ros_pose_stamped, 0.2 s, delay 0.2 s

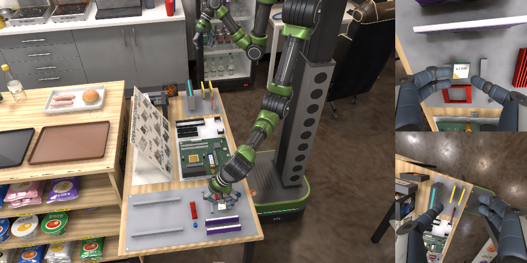R 391 -315 295, 0 0 -100, -91 -41 0, 65, tips 0 -42 145, 12 40 146, -12 40 146. L 440 593 27, -7 1 -100, 99 -16 -7, 30, tips 0 24 130, 12 -23 131, -12 -23 131. Base. Camera 577 1327 1068, -6 -75 -65, -99 11 -4
right_pose: {position: {x: 0.3914, y: -0.3152, z: 0.2946}, orientation: {x: 0.839, y: -0.544, z: 0.000, w: 0.000}}
right_gripper: {position: 0.0652}
right_thumb: {thumb_x: 0.0000, thumb_y: -0.0419, thumb_z: 0.1454}
right_index: {index_x: 0.0115, index_y: 0.0404, index_z: 0.1465}
right_middle: {middle_x: -0.0115, middle_y: 0.0404, middle_z: 0.1465}
left_pose: {position: {x: 0.4397, y: 0.5930, z: 0.0269}, orientation: {x: -0.760, y: -0.649, z: 0.024, w: 0.025}}
left_gripper: {position: 0.0304}
left_thumb: {thumb_x: 0.0000, thumb_y: 0.0245, thumb_z: 0.1297}
left_index: {index_x: 0.0115, index_y: -0.0227, index_z: 0.1311}
left_middle: {middle_x: -0.0115, middle_y: -0.0234, middle_z: 0.1306}
base: {forward: 0.0000, left: 0.0000, turn_left: 0.000}

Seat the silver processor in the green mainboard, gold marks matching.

right_pose: {position: {x: 0.3916, y: -0.3150, z: 0.2946}, orientation: {x: 0.839, y: -0.544, z: 0.000, w: 0.000}}
right_gripper: {position: 0.0654}
right_thumb: {thumb_x: 0.0000, thumb_y: -0.0424, thumb_z: 0.1451}
right_index: {index_x: 0.0115, index_y: 0.0407, index_z: 0.1465}
right_middle: {middle_x: -0.0115, middle_y: 0.0407, middle_z: 0.1465}
left_pose: {position: {x: 0.4409, y: 0.5924, z: 0.0177}, orientation: {x: -0.758, y: -0.648, z: 0.046, w: 0.053}}
left_gripper: {position: 0.0253}
left_thumb: {thumb_x: 0.0000, thumb_y: 0.0225, thumb_z: 0.1282}
left_index: {index_x: 0.0115, index_y: -0.0211, index_z: 0.1296}
left_middle: {middle_x: -0.0115, middle_y: -0.0216, middle_z: 0.1301}
base: {forward: 0.0000, left: -0.0001, turn_left: 0.000}
